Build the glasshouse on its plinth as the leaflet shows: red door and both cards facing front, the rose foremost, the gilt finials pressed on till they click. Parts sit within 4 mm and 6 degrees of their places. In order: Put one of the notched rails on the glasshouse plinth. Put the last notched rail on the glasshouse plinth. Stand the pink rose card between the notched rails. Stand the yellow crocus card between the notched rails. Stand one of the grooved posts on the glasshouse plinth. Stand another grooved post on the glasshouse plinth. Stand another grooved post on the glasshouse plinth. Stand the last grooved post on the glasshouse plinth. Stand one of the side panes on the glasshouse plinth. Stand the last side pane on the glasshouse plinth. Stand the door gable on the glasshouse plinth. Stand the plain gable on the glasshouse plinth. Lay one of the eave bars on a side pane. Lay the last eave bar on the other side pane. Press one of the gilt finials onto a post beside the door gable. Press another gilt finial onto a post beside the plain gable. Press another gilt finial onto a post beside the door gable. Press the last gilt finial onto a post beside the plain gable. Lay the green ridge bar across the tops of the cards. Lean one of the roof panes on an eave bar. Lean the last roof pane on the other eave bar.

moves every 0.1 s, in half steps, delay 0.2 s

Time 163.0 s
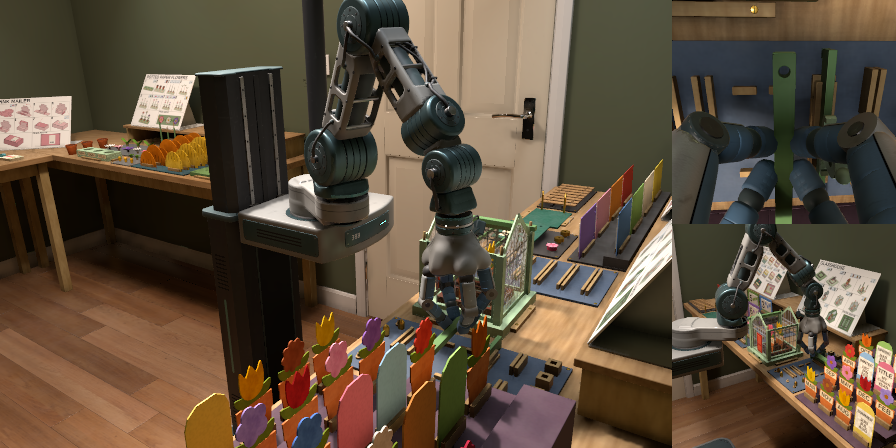C519 R545615462506600496516495401017t500481655i518500656m500518657r481500657e513497505

R507430563499424504500
R510444569501416506500
R511456571501412506500t500522487m499463473r537500473
R511464571501412506500
R509468573499412504500
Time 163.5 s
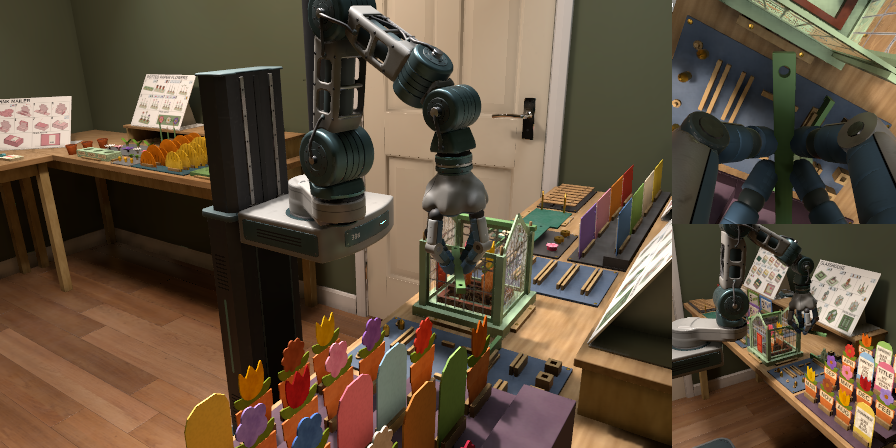C519 R546596473506600497559494420017t500481655i518500656m500518657r481500657e501492521

R509472573499414504500
R509480570499416504500
R508492565501422506500
R507512540502450504500
R503528515
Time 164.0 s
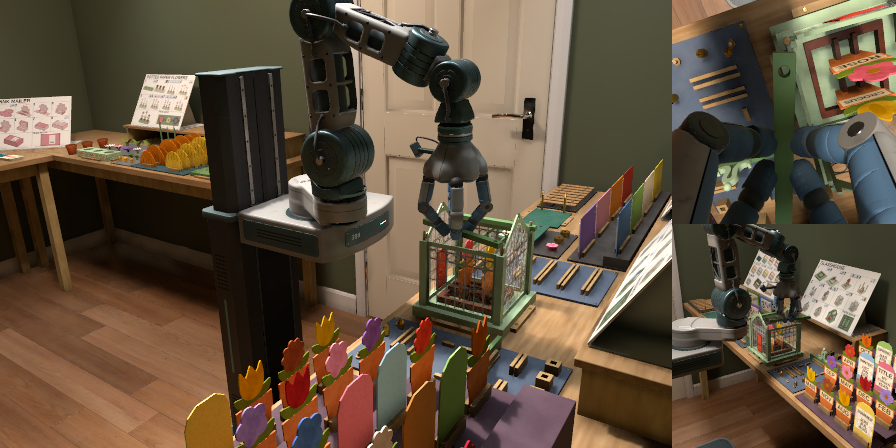C519 R549587492503600499599497485017t500481655i518500656m500518657r481500657e492492529

R500524500
hold
hold
Rm499463473
Rm499463473
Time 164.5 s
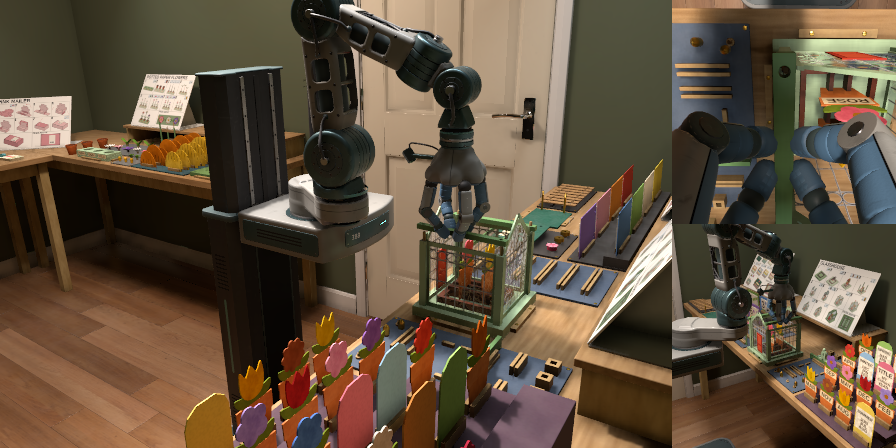C519 R550590499501600500599499514017t500481655i518500656m500518657r481500657e493492529

R502500501m499463473
R502500501498500499500m499463473
R502502501m499463473
Rm498463473
R500506500m498463473
R500512500m498463473r538500472
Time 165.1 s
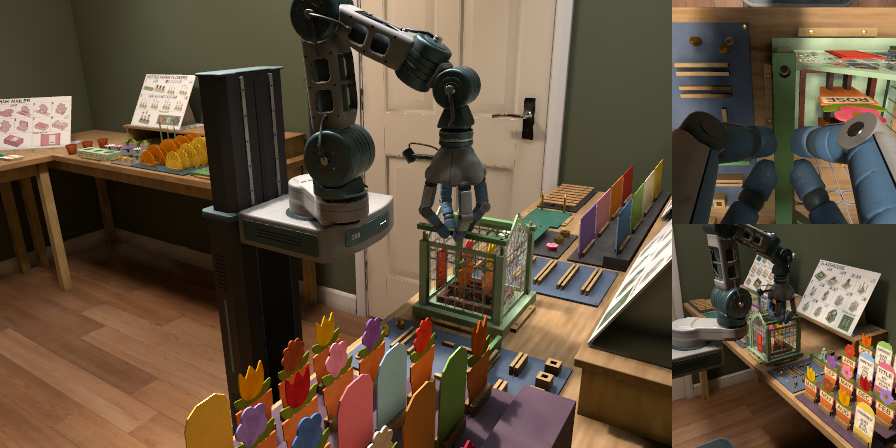C519 R550591499501600499599499514017t500481655i518500656m500518657r481500657e493492529

R500512500m498463473
Rt500521488m498463473
Rm498463473
Rm498463473
Rm498463473
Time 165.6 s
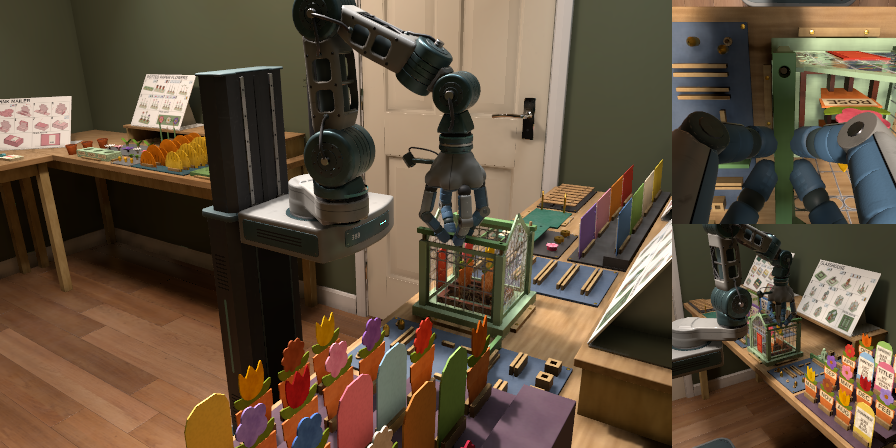C519 R550593499501600499599499514017t500481655i518500656m500518657r481500657e494492529

Rm498463473
R500506500m498463473
R500512500m498463473
R500516500m498463473
R500514500m498463473
R500508500m498463473
Rm498463473
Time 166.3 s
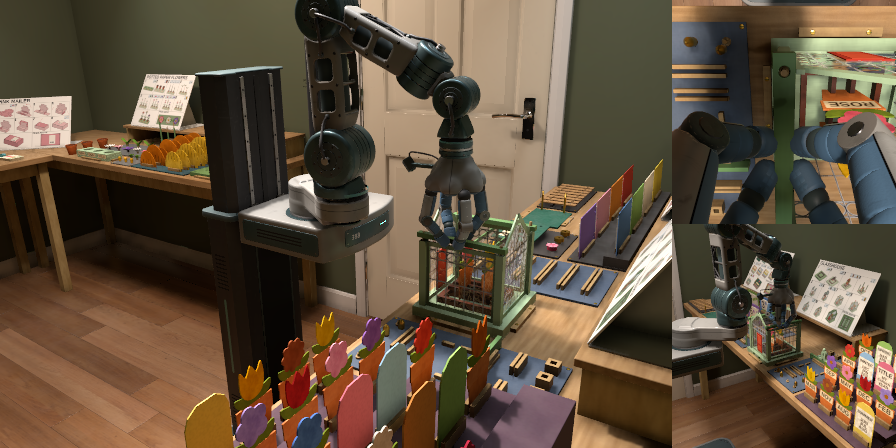C519 R550595499501600499599499514017t500481655i518500656m500518657r481500657e495492528

R500500500m498463473
Rm498463473
Rm498463473
Rt500511495i482500490m499480489r521500488
Rt500501500i499500500m500501500r500500501
Rt500498500i502500500m500502500r498500500
Rt500496500i504500500m500504500r496500500
Rt500489500i511500500m500512500r488500499
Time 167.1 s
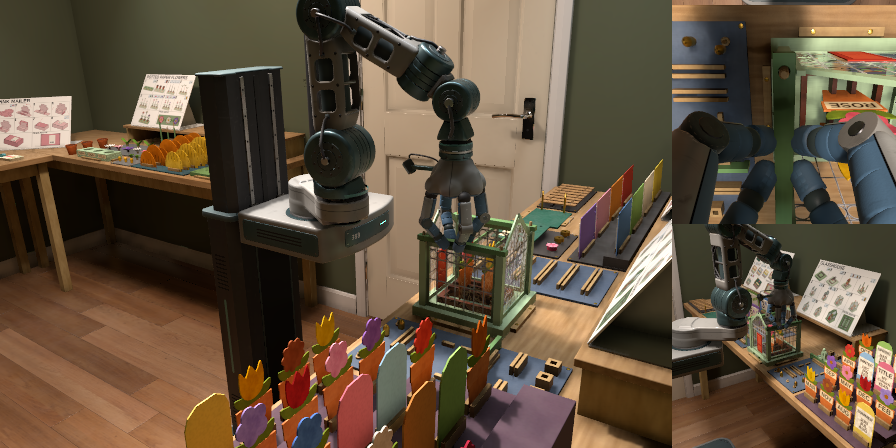C519 R550596499501600499599499514021t500480656i520500656m500520657r480500658e496492528

Rt500486500i513500500m500514499r486500499
Rt500490501i511500501m500511500r489500500
Rt500497501i505500501m500505500r496500500
Rm500501501
hold
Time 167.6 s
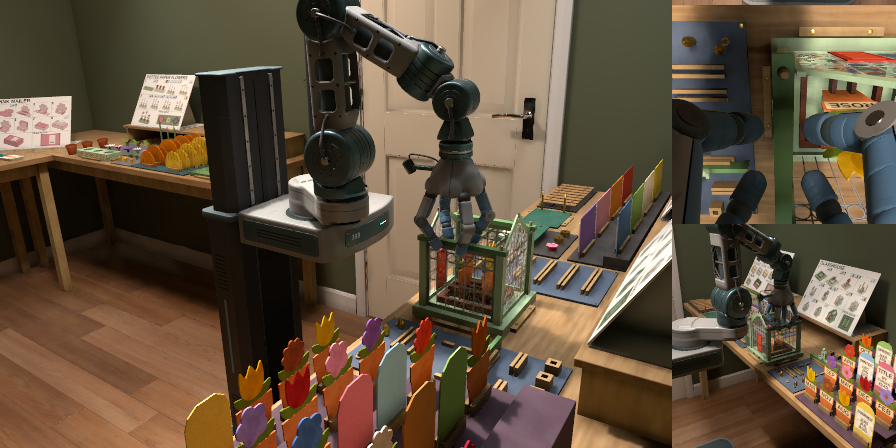C519 R550596499501600499599499514049t500466657i533500657m500534657r466500657e496492528

Rm500499500
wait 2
R500482500t500511500i488500500m500488500r510500500
R498464499500502500500
R486448495500516500500t500507500i493500500r511500500
R473448489500534500500t500504500i495500500r504500500
R456468481503558500500t500501500i499500500m500499500r499500500
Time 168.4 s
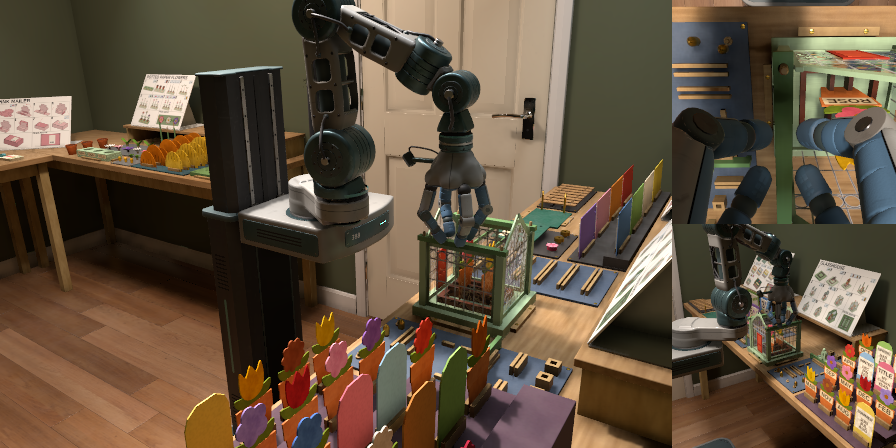C519 R550592499501600499599499514032t500475657i526500658m500526658r473500657e494492529

R443496476503576500500t500505498i492500497m500493497r505500498
R437516474502586501500t500501500i499500500m500499500r502500500e475504513
R435524473502586501500t500503499i494500498m500494498r506500498
R437530474502586501500t500506498i490500496m500490496r510500496
R437534474502586501500t500499501i502500501m500502501r499500501
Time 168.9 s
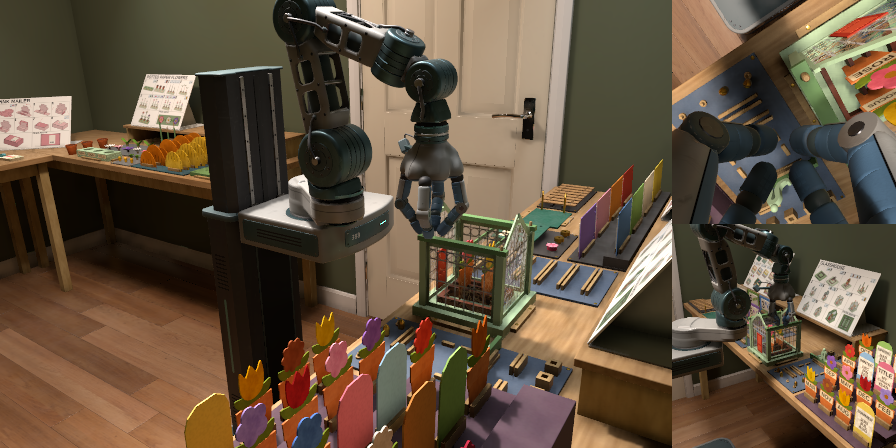C519 R539587494501600500592499461020t500480656i519500656m500519656r479500656e484493534

R437542474502584501500e488496486
R440554474502582501500e477490455
R444572477502570501500e481490430
R458584483500554500500t500499500e500494424
R478590493500532500500e522504426
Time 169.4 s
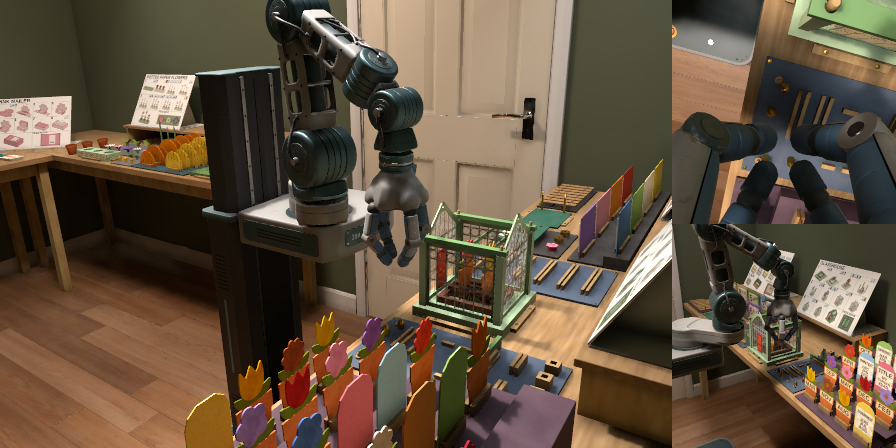C519 R521599487500600501533501406022t500479657i521500657m500520657r479500657e481493532

R494586498m500501500e538514431
R502570501e536518447
R502548501e524514466
R500522500
R500506500
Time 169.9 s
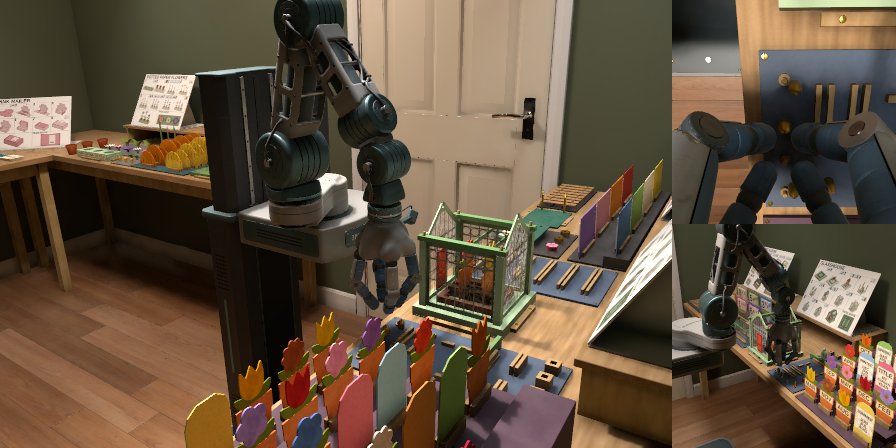C519 R516620485500600502514502401024t500478657i521500657m500521657r479500657e487494513

hold
R500500500
hold
R500506500501500498500
R500518500502500497500
R500532500504500498500e510518475
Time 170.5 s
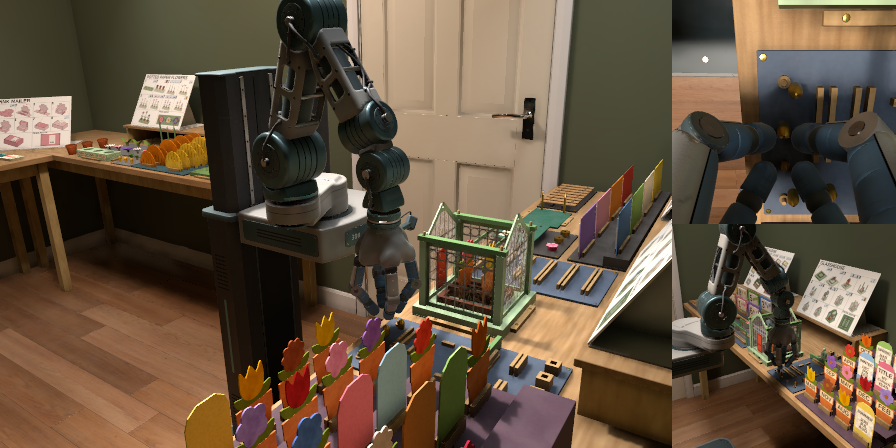C519 R516622485501600501514501401024t500478657i521500657m500521657r479500657e488495511

R498538499e512524474
R499536502e513524480
R502528501e511518486
R503518500
R500508500
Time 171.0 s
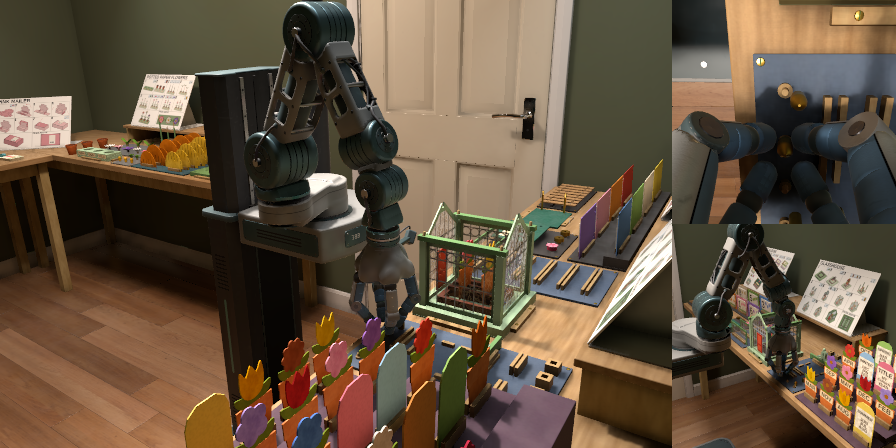C519 R516630485502600503514503401024t500478657i521500657m500521657r479500657e491500506

R500502500
hold
hold
Rt500505500i495500500m500495500r504500500
hold
Rt500505500i495500500r504500500
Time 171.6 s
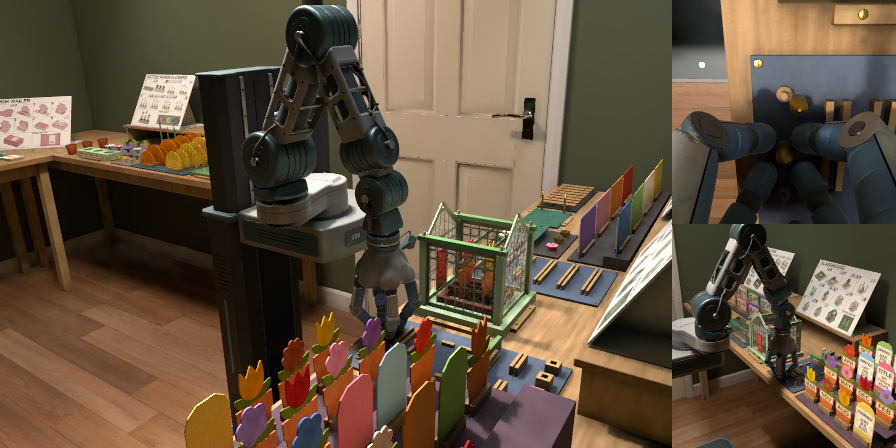C519 R516632485502600503514503401024t500478657i521500657m500521657r479500657e492501504

Rt500505500i495500500m500495500r504500500
Rt500505500i495500500m500495500r504500500
Rt500505500i495500500m500495500r504500500
Rt500500499i499500500m500501500r505500500
Rt500504498i495500497m500495497r504500498
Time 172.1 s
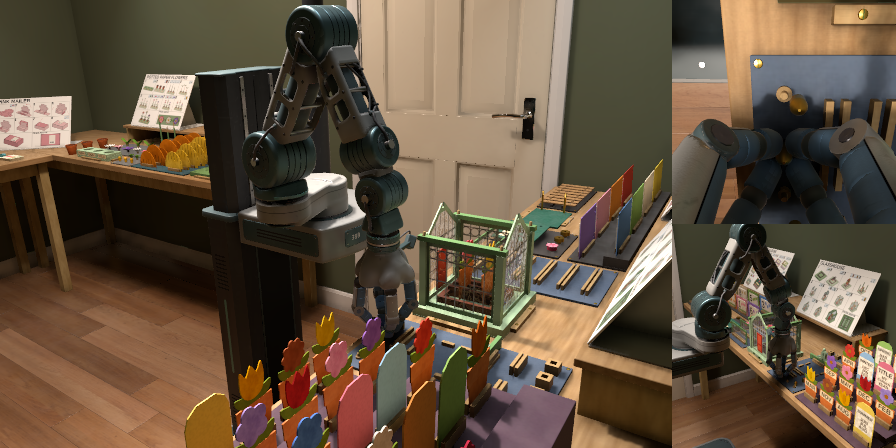C519 R516632485502600503514503401010t500486658i515500658m500515658r484500657e492501504

Rt500507496i490500494m500490494r508500495
Rt500508496i488500493m500487494r510500494
Rt500506497i491500495m500490495r508500495
Rr508500496
Ri491500495
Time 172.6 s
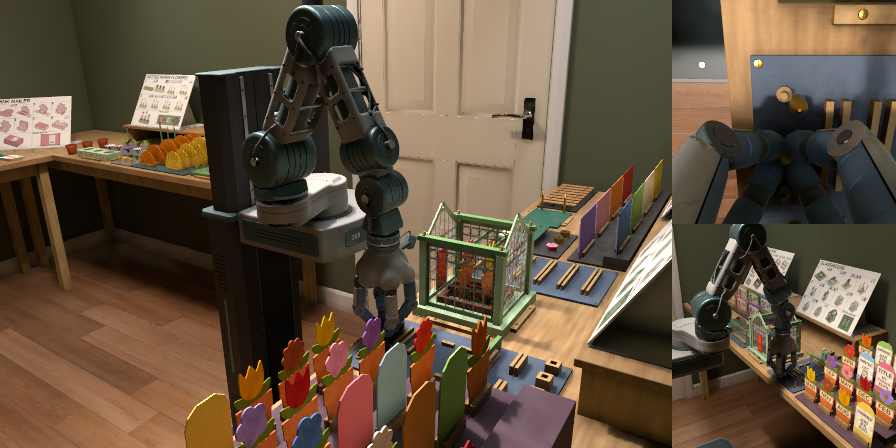C519 R516632485502600503514503401008t500487657i513500657m500514657r486500657e492501504

Rt500506497i490500495
Rm500490495
R500496500r509500495
R500480500t500507497m500489495
R500460500i489500495e462486529
R502434504m500489494r510500495
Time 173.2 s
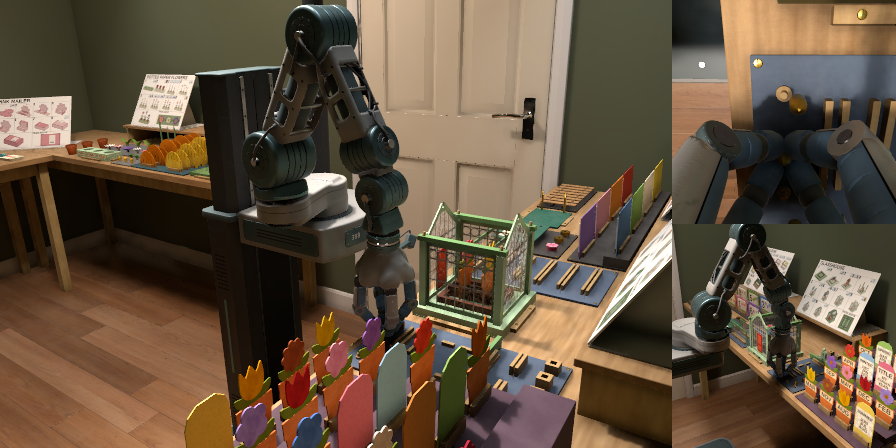C519 R516631485502600503514503401008t500487657i513500657m500514657r486500657e492501504

R507412508500504500500i489500494
R520404520500508500500t500507496i488500494m500488494
R532404534500510500500t500508495i487500493m500487493r511500494
R542410547502514501500t500508496
R549414555502516501500
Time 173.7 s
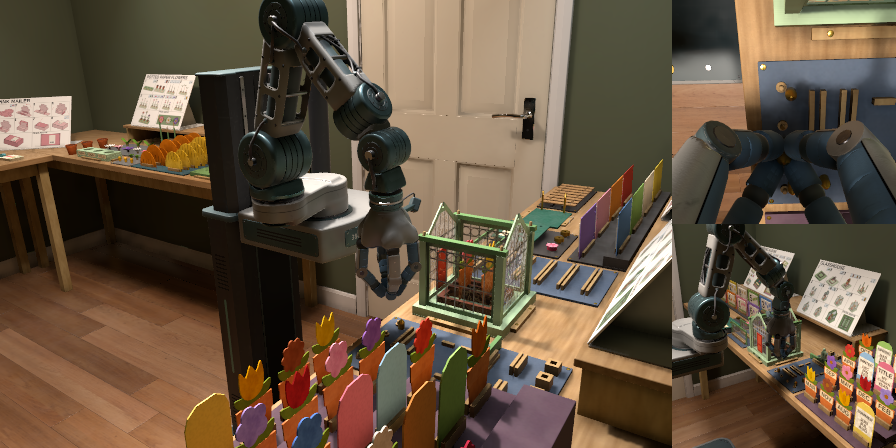C519 R519611488502600502510502401007t500487657i513500657m500514657r486500657e480495516

R553420556502518501500
R553424559502518501500
R554434561502518501500
R552448557500518500500
R536484538500512500500
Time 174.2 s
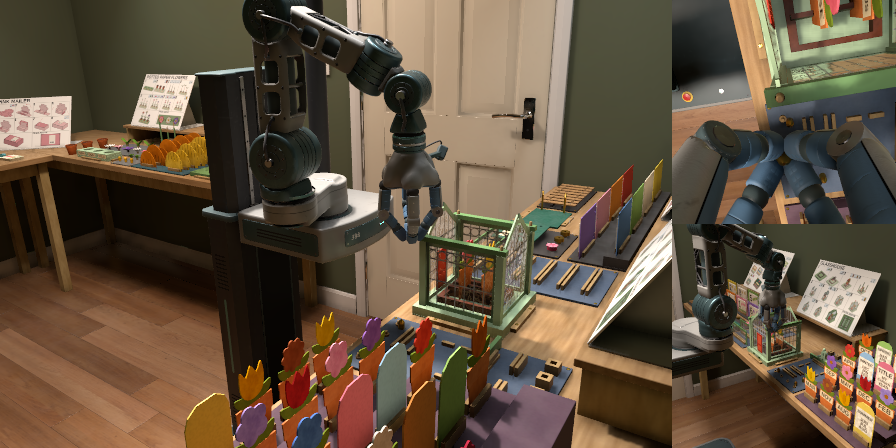C519 R531590502502600502495502400007t500487657i513500657m500514657r486500657e471492526

R515518517
R503524502502502501500
hold
hold
R500500500
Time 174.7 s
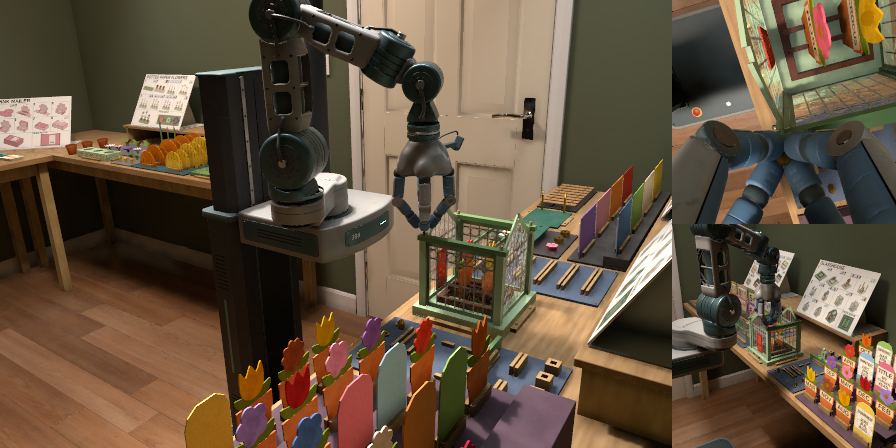C519 R537588508502600502488502401007t500487657i513500657m500514657r486500657e474492526

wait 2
R502502501
R502504501
hold
R500504500
R500508500
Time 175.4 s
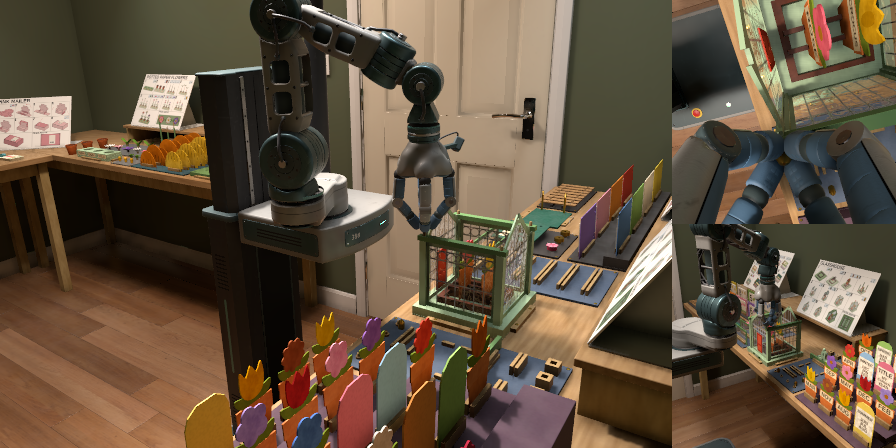C519 R538589509502600502488502401007t500487657i513500657m500514657r486500657e474492525

R500510500
R500510500
R500508500
hold
hold
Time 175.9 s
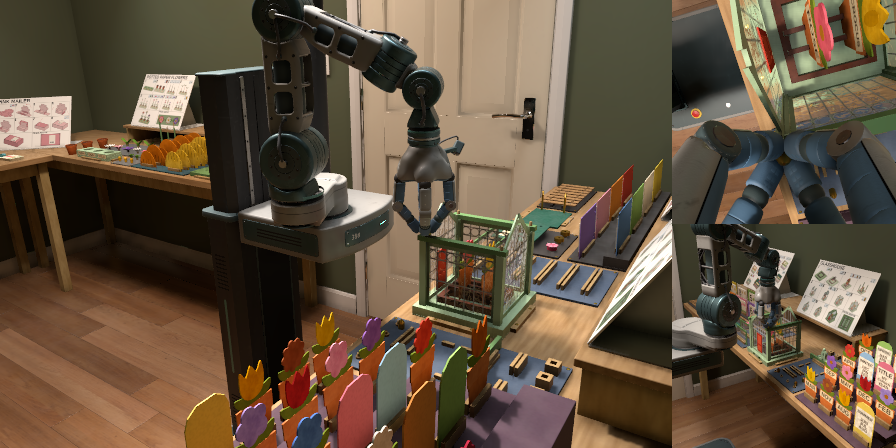C519 R538591509502600502488502401007t500487657i513500657m500514657r486500657e475492525

R500502500t500510495i484500491m500484492r514500493
R500506500t500515492i476500485m500476486r522500487
R500510500t500517490i474500483m500474484r524500485
R500516500
R500522500
R498526499
R497530500
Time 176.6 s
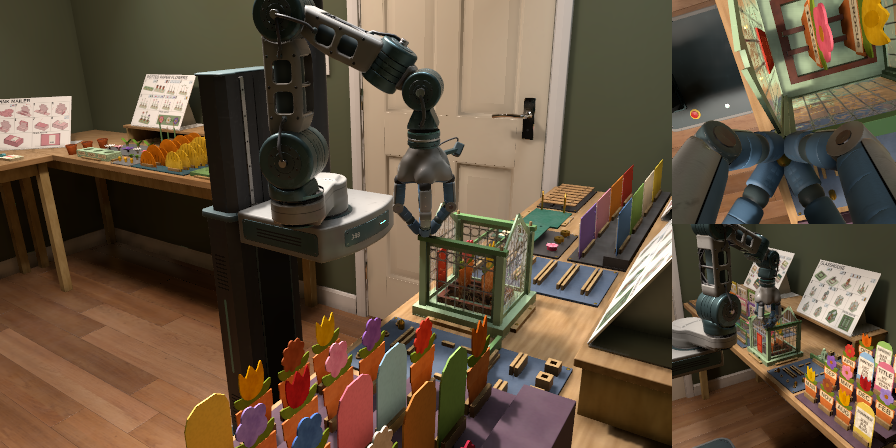C519 R538591509502600502488502401006t500488657i512500657m500513657r487500656e476492525

R497534500
R497534500
hold
hold
R497524500t500514492i478500487m500478486r521500488
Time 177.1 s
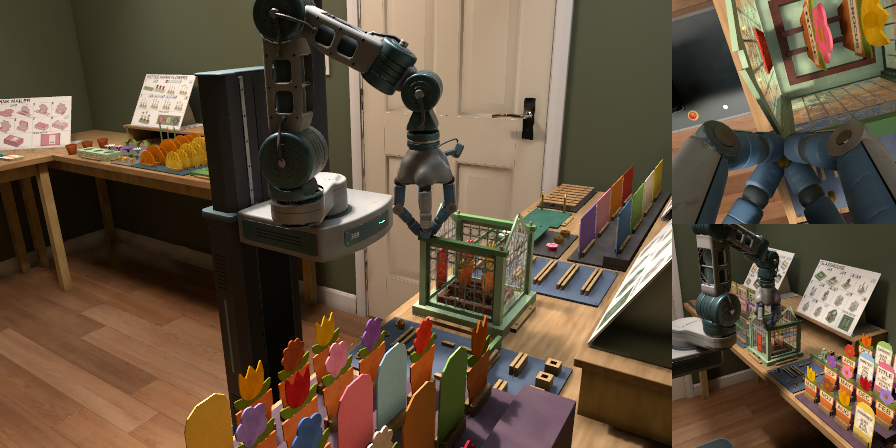C519 R538592508503600501488502401006t500488656i512500656m500513657r487500656e476492525

R497514500t500513493i480500488m500480488r519500489
R498508499t500512494i482500490m500481489r517500491
R498502499t500511494i483500490m500482490r516500491
R500496500t500511495i484500491m500483491r515500492
R500492500t500510495m500484491
R500492500i484500491r515500492
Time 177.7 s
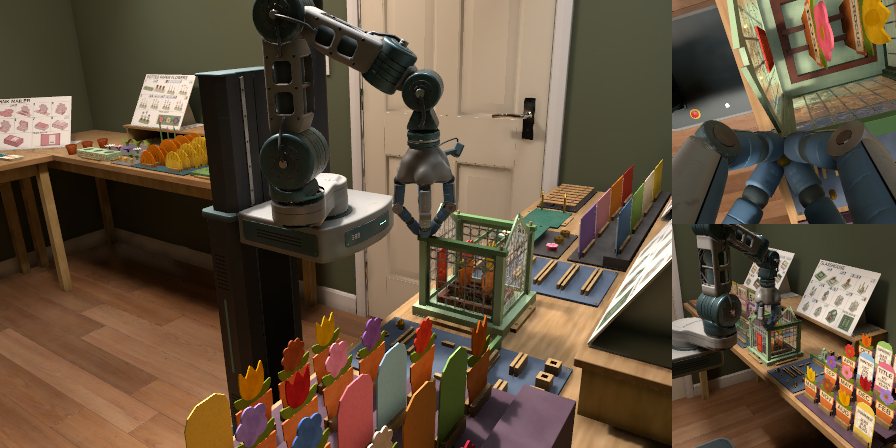C519 R538592508502600502488502401007t500488657i512500657m500514657r486500656e476492525

Rm500484492
hold
Ri485500492m500485492r514500493
hold
R500502500
R500508500t500510495
R500510500
